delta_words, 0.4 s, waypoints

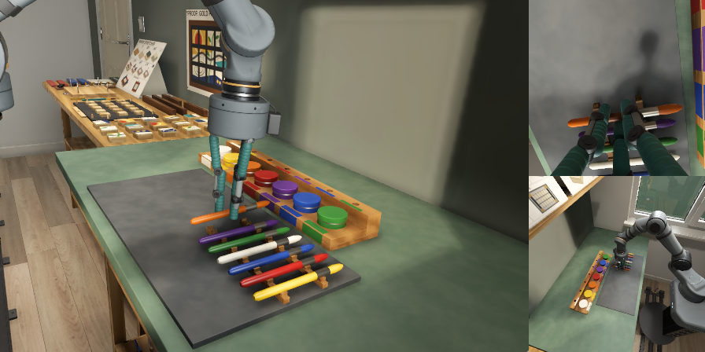R -47 307 667, -7 100 -4, 44 6 89, 19. Base. Camera 1158, 2 34 94, 100 -5 0

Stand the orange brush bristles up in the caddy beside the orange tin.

R right 4 up 34 away 37 tipaway 9 cw 1 tipright 10 close 19 B500500500
